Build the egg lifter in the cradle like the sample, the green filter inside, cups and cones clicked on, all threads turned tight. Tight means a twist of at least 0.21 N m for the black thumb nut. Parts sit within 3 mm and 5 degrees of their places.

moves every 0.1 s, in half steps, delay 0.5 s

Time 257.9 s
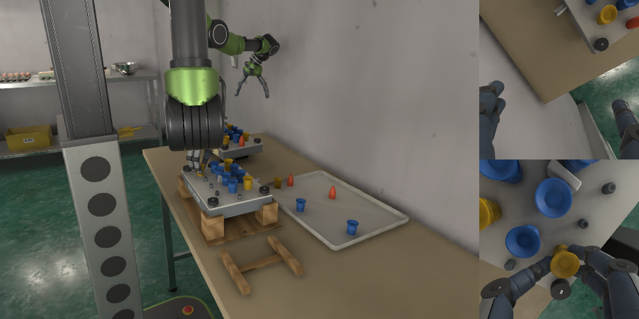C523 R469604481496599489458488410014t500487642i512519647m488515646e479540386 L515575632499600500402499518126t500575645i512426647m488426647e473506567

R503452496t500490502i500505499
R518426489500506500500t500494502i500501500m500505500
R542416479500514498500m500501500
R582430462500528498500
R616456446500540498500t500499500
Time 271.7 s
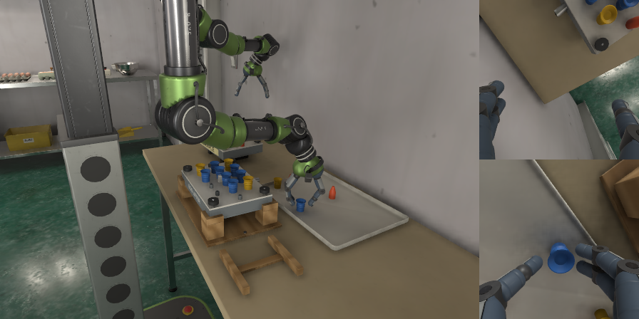C523 R549626465492600501401492509040t500471646i512528647m488528646e471545414 L515575632500600500402499518126t500575645i512426647m488426647e473506567

R500498498t500505500m500496500
R500498498t500506500i500495500m500496500
Rt500505500i500495500m500496500
Rt500505500i500495500m500496500
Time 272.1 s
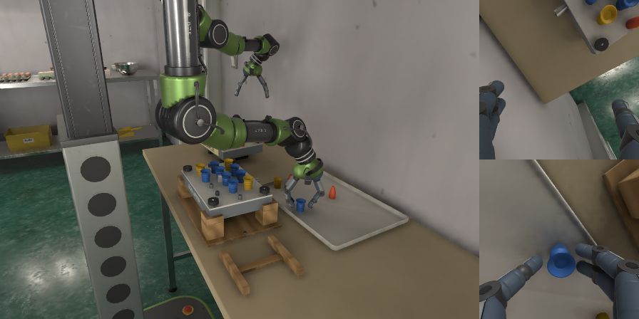C523 R549627465492600501401492509039t500472646i512528647m488528646e471545414 L515575632500600500402499518126t500575645i512426647m488426647e473506567

Rt500506500i500495500m500496500
Rt500505500i500495500m500496500
Rt500501500i500499500m500496500
R498496498m500496501
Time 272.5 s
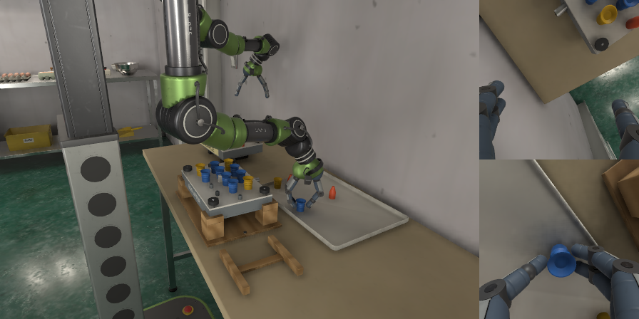C523 R549627465492600501401492510025t500480646i512521647m488522646e471545414 L515575632500600500402499518126t500575645i512426647m488426647e473506567

R498476498i500500499m500496500
R496446497m500495500
R490404498t500508497i500495498m500496498
R478372496t500521491i500485495m500487495
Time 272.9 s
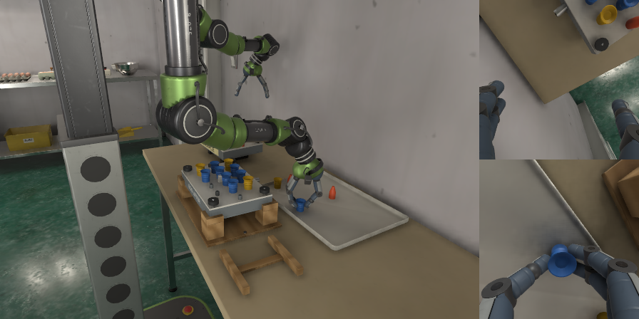C523 R549627465492600501401492510019t500483646i512519647m488518646e471545414 L515575632500600500402499518126t500575645i512426647m488426647e473506567

R450356493t500531483i500477490m500478489
R418358491500502500500t500531482i500474489m500475488
R380384488
R353414483500504500500t500528484i500473488
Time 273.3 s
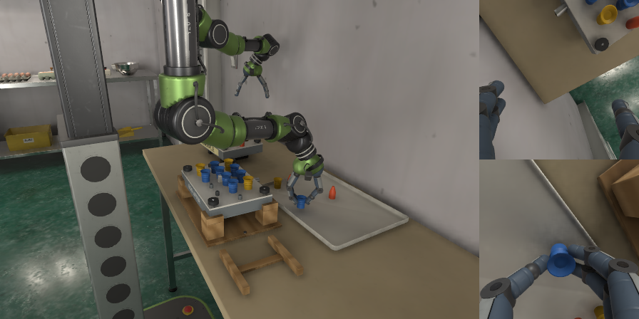C523 R549620465492600501401492510018t500482646i512519646m488516647e469545412 L515575632499600500402499518126t500575645i512426647m488426647e473506567

R333448482500506502500
R323474480500506502500
R321490480500506502500
R325498480500506502500
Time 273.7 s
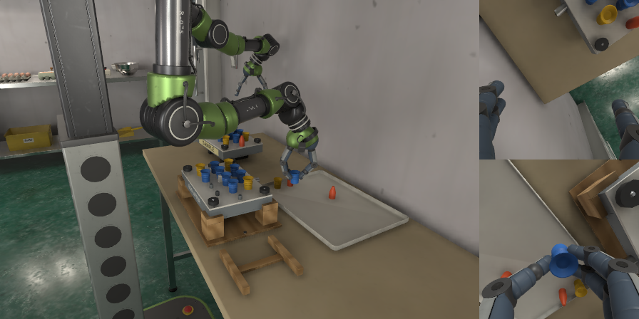C523 R538598464493600501401493510013t500486644i512518646m488515646e462544405 L515575632499600500402499518126t500575645i512426647m488426647e473506567

R331508480500506502500
R343518480500506502500
R379536484
R421548488
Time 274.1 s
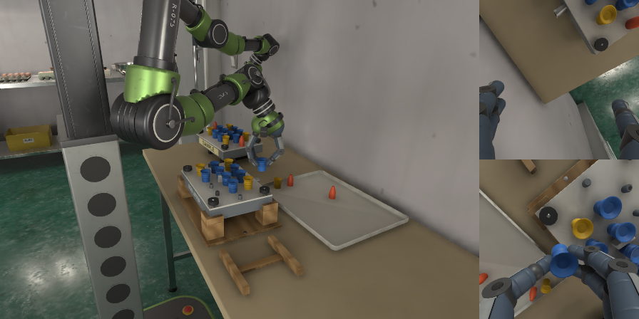C523 R510591462493600501401493513013t500486644i512518646m488515646e459539385 L515574632500600500402499518126t500575645i512426647m488426647e473506567

R457542492
hold
hold
hold
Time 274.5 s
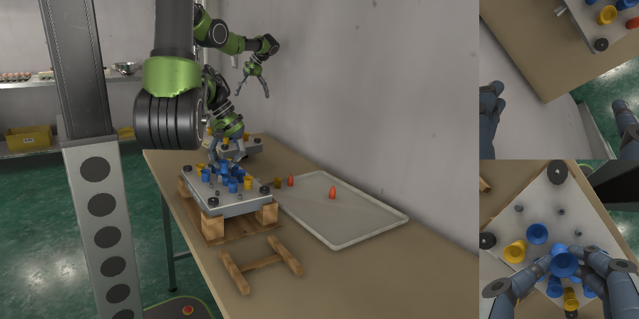C523 R484594459493600501402493516013t500486644i512518646m488515646e476535375 L515574632499600500402499518126t500575645i512426647m488426647e473506567

hold
Rt500527485i500472487
R500504498502500502500t500532480i500467483m500471485
R504510499507500507500t500534479m500470484
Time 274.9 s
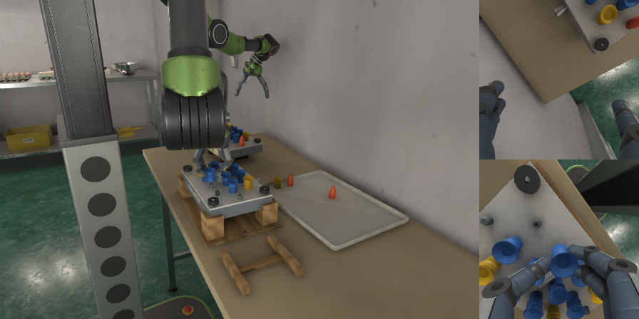C523 R480598458493600501402493517013t500486644i512518646m488515646e481535375 L515575632499600500402499518126t500575645i512426647m488426647e473506567

R505516497508500510500t500534478i500466482
R503520496
R500522498
R500522498
R500522498
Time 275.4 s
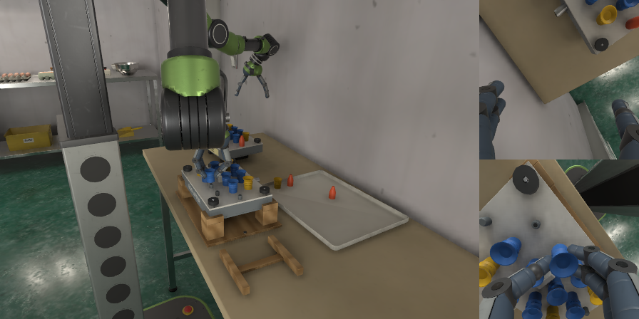C523 R480599458491600502402491517012t500486644i512518646m488514646e480535375 L515575632499600500402499518126t500575645i512426647m488426647e473506567

R500524498
R500530498
R500532498t500534477i500468485
R500534498
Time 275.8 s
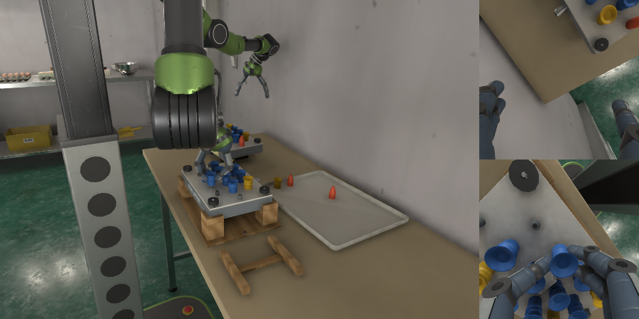C523 R481602458488599505402487516012t500487644i512518646m488514646e478534373 L515574632500600500402499518126t500575645i512426647m488426647e473506567

R500532498
R498518498
R496502497
R496494497
